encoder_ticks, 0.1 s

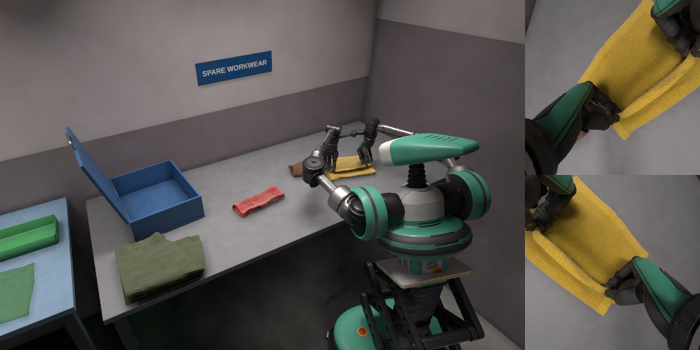R joints 121 20 -94 63 -85 89 -144, 637 -73 36, -51 -6 -86, 85 11 -51, 0, tips 16 39 125, 22 51 126, 5 51 125, -13 47 122, -27 48 109. L joints 117 23 -87 64 89 -92 32, 640 104 34, -51 8 -86, -85 12 52, 0, tips 14 -39 125, 21 -53 126, 4 -53 126, -12 -47 121, -28 -49 109. Torso joints 90. Base. Camera -775 738 1003, 82 -15 -55, -21 -98 -4
3420,2270,981,2762,1084,3058,409,0,16,39,125,22,51,126,5,51,125,-13,47,122,-27,48,109,3376,2307,1055,2772,3064,998,2415,0,14,-39,125,21,-53,126,4,-53,126,-12,-47,121,-28,-49,109,90,0,0,2048

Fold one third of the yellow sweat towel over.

3422,2280,979,2784,1073,3044,421,0,20,74,108,19,30,117,5,42,121,-13,47,122,-27,48,109,3375,2319,1055,2795,3054,1011,2426,0,19,-75,107,19,-31,116,5,-42,120,-12,-47,121,-28,-49,109,90,0,0,2048
